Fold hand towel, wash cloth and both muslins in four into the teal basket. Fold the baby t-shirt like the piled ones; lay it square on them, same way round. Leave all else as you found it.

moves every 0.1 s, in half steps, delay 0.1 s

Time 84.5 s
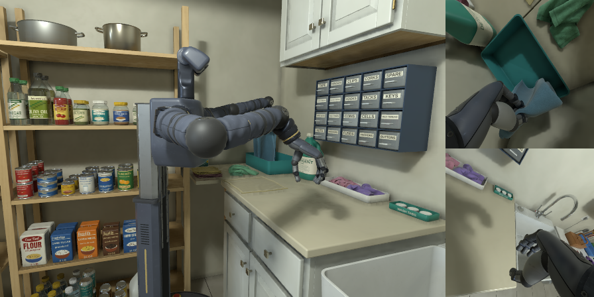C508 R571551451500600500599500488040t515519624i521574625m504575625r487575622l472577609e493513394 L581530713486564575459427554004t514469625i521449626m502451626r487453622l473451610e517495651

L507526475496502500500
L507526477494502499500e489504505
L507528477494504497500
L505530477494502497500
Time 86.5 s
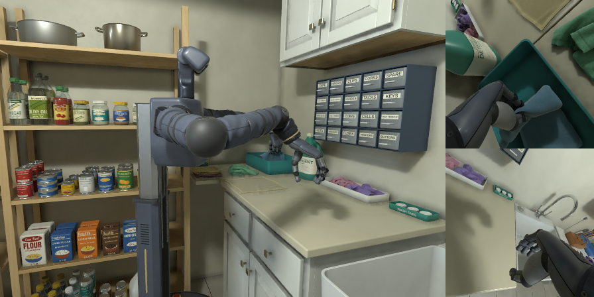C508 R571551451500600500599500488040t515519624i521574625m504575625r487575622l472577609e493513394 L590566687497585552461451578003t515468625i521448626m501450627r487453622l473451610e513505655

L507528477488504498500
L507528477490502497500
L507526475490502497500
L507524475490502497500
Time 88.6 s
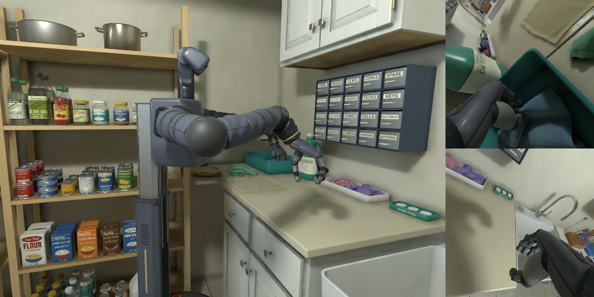C508 R571551451500600500599500488040t515519624i521574625m504575625r487575622l472577609e493513394 L596583671509597521464484592003t516466625i522447626m501450627r487453622l473451610e519510651

hold
hold
L498498500498500498500t503473489i498515494m503506495r500496500l498496500
L498498500496502499500t501492496i499499498m502493498r500490500l497485501
L498498502496502499500t500507499i499487499m502484498r499481500l500483500
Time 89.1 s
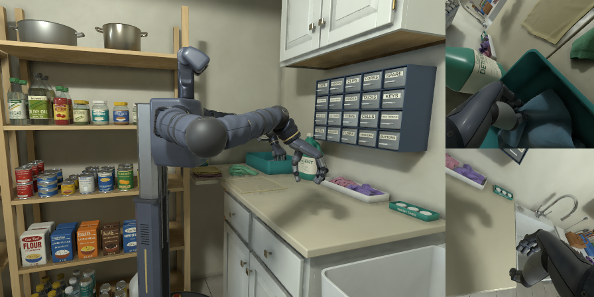C508 R571551451500600500599500488040t515519624i521574625m504575625r487575622l472577609e493513394 L596583670510598520464485592003t516466625i523446627m502448627r487451622l472449610e519510651

L500500500498500498500t499512500i499485498m501487499r500486500l501483500
L500500500498500498500t499513501i498486498m502486499r501492499l501491499
L498498500496500497500t499507500i499493499m501493499r501493500l501494499
Lt500501500i500499500m500497500
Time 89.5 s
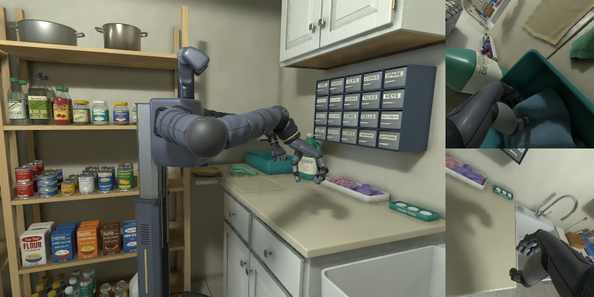C508 R571551451500600500599500488040t515519624i521574625m504575625r487575622l472577609e493513394 L596583670511598517465488593031t515477624i521429625m504431625r487435621l472430610e520511651

L498498502498500498500
L500498500498502498500r500499500
Lm500501500
hold
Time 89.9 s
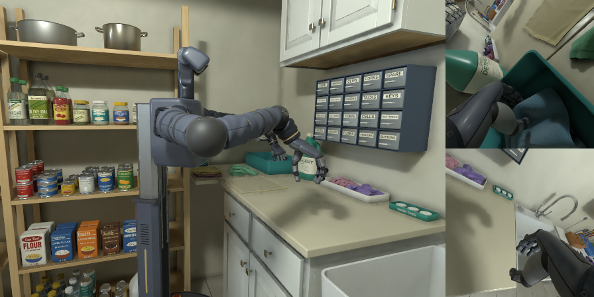C508 R571551451500600500599500488040t515519624i521574625m504575625r487575622l472577609e493513394 L596583671513598515465490593031t515476624i521430625m504430625r487430622l473428609e519511651

L500500500
hold
L500500500498500500500
L500500496496500497500
L501498492493502493500
L501496492489502491500
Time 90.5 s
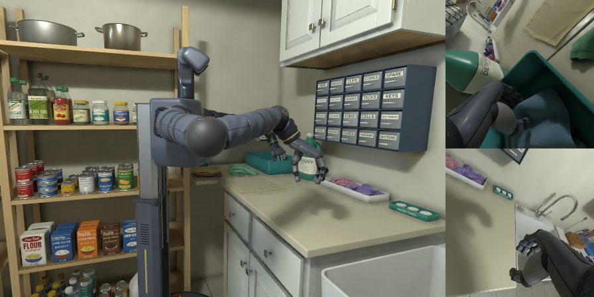C508 R571551451500600500599500488040t515519624i521574625m504575625r487575622l472577609e493513394 L596583670514598513465492593031t515476624i521430625m504430625r487430622l473428609e519511651

L501496492487502492500
L501496492489504491500
L501494492489504491500
L501490496489502489500
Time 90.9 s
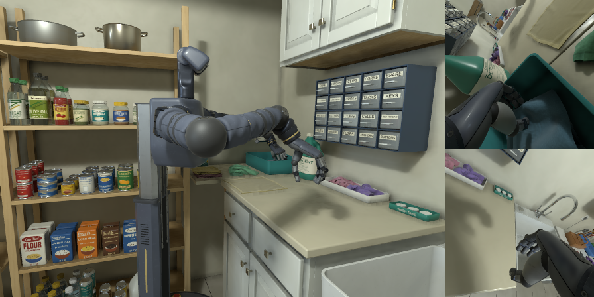C508 R571550451500600500599500488040t515519624i521574625m504575625r487575622l472577609e493513394 L597582668520598505467502594031t515476624i521430625m504430625r487430622l473428609e519513652

L500486498489502491500
L498478498496500497500e487502506
L498468498504496500500
L496456500508494501500
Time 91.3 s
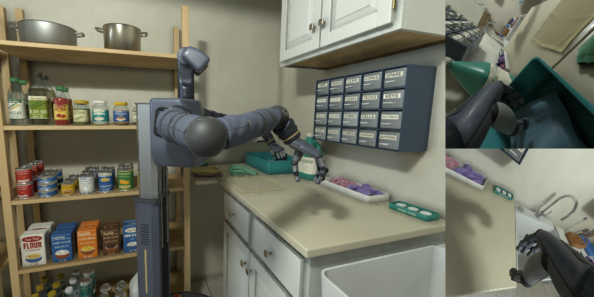C508 R571550451500600500599500488040t515519624i521574625m504575625r487575622l472577609e493513394 L597579667525597498469510594031t515476624i521430625m504430625r487430622l473428609e517513652

L494448499508494503500
L494448499508494503500
L494454499509494505500
L494462499511494507500
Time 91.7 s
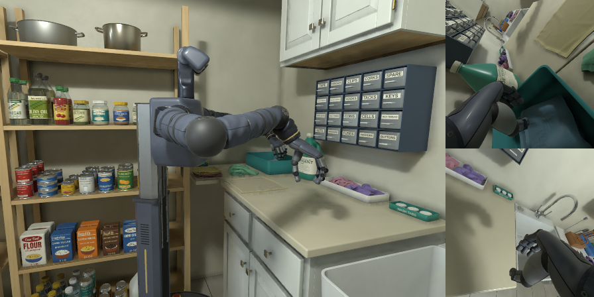C508 R571551451500600500599500488040t515519624i521574625m504575625r487575622l472577609e493513394 L596569667524597506464504593031t515476624i521430625m504430625r487430622l473428609e510510656

L496468499513494508500
L496470499513492510500
L494470499514492512500
L494472499515492510500
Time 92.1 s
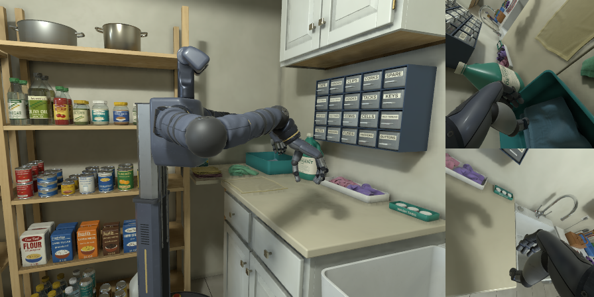C508 R571551451500600500599500488040t515519624i521574625m504575625r487575622l472577609e493513394 L595561667517597515460493591031t515476624i521430625m504430625r487430622l473428609e507508657

L494476499515492510500
L494478501513492510500
L494480501513492510500
L494482501513494508500
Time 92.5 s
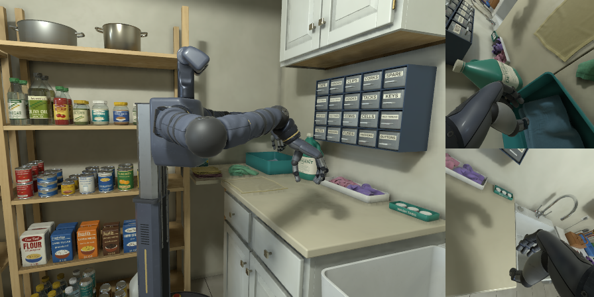C508 R571550451500600500599500488040t515519624i521574625m504575625r487575622l472577609e493513394 L593556668508596527455480587031t515476624i521430625m504430625r487430622l473428609e506507657

L492484501513494508500
L492488501511494509500
L494490501511494507500
L494492501511494507500
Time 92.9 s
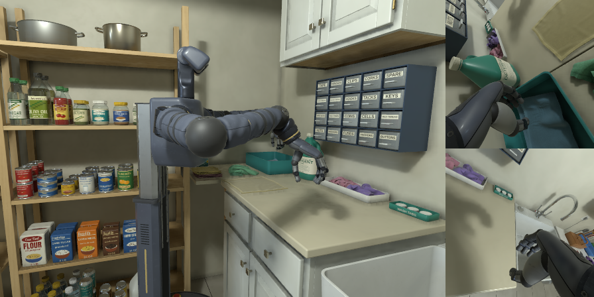C508 R571551451500600500599500488040t515519624i521574625m504575625r487575622l472577609e493513394 L591552668500593536453469582031t515476624i521430625m504430625r487430622l473428609e506506657

L494492503509496507500
L498496502506498503500
L500498500
hold
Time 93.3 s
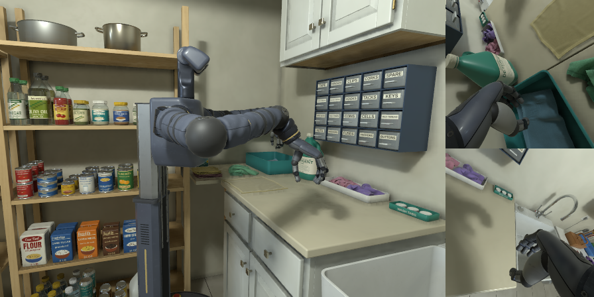C508 R571551451500600500599500488040t515519624i521574625m504575625r487575622l472577609e493513394 L590551669496591542452461578031t515476624i521430625m504430625r487430622l473428609e507506657

hold
L501500510498492498500t500505500i500496500m500495500r500495500l500495500
L502502520496484497500t500510500i500490500m500490500r500490500l500490500
L503502526495480495500
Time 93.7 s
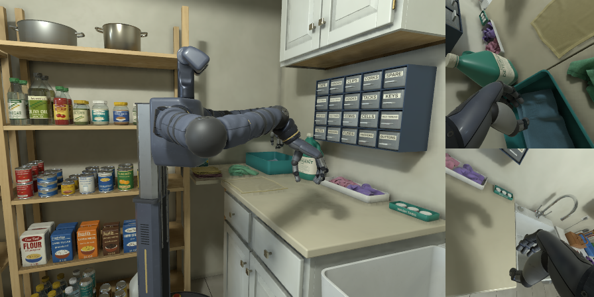C508 R571551451500600500599500488040t515519624i521574625m504575625r487575622l472577609e493513394 L590551670495591542450462577033t515477624i521429625m504429625r487429622l473427609e507506657

L505500528495478495500
L505498528493476495500
L505500528493476495500
L504500530495476495500
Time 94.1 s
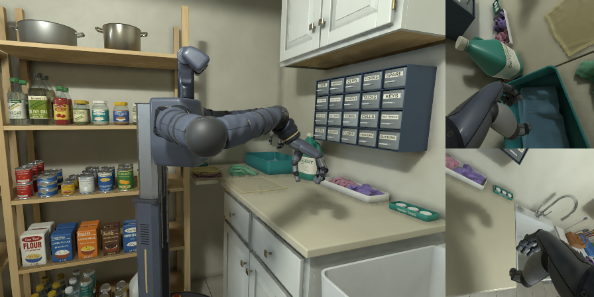C508 R571550451500600500599500488040t515519624i521574625m504575625r487575622l472577609e493513394 L591551675492593537436467570050t515486624i521420625m504420625r487420622l473418609e507506657

L504500530495474493500
L504502530495474493500
L502502530495474493500
L502502530495472493500
